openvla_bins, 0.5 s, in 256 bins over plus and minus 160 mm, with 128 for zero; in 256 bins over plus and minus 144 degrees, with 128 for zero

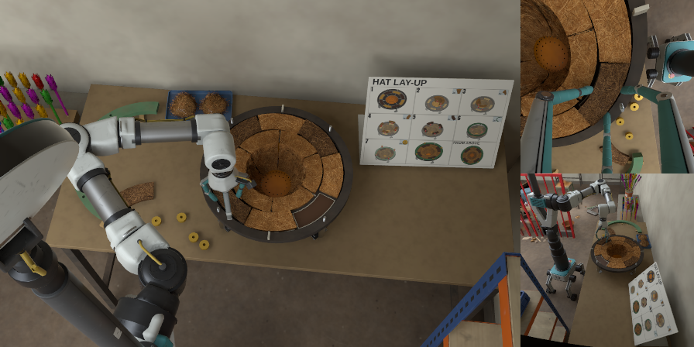R -94 85 1799, 2 47 88, -78 56 -28, 61, tips 0 -38 199, 31 18 199, -33 18 199. Base. Camera 1748, -2 -47 -88

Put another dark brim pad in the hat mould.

128 127 126 128 128 128 118 128 121 128 137 133 128 121 132 128 128 128 128
